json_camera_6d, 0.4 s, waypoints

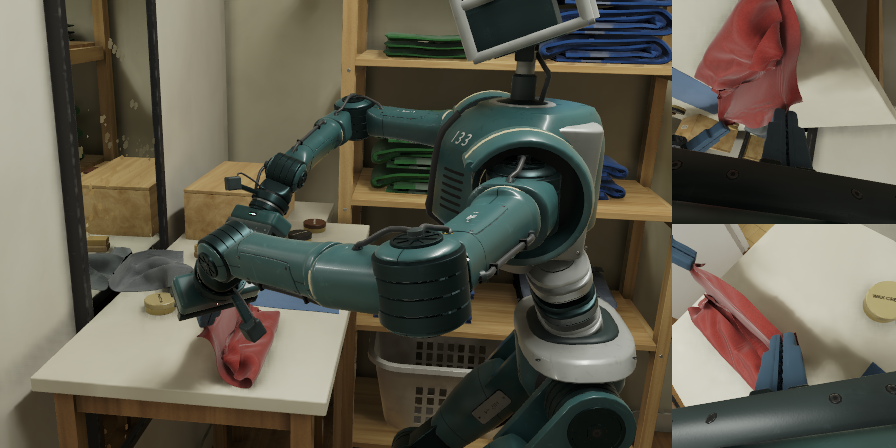R -179 85 1204, -43 86 -29, -75 -16 64, 2. L -192 138 1026, -29 50 82, -88 20 -43, 0. Base. Camera 542, 2 -95 -30
{"right": {"position": [-0.179, 0.085, 1.204], "rotation": [-0.500, -0.490, -0.714, -0.754, -0.159, 0.637], "gripper": 0.002}, "left": {"position": [-0.192, 0.138, 1.026], "rotation": [0.377, 0.843, -0.385, -0.880, 0.197, -0.432], "gripper": 0.000}, "base": [0.000, 0.000, 0.000]}

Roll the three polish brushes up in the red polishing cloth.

{"right": {"position": [-0.166, 0.083, 1.204], "rotation": [-0.250, -0.473, -0.845, -0.867, -0.279, 0.413], "gripper": 0.002}, "left": {"position": [-0.179, 0.137, 1.023], "rotation": [0.108, 0.886, -0.451, -0.955, -0.033, -0.294], "gripper": 0.000}, "base": [0.000, 0.000, 0.000]}
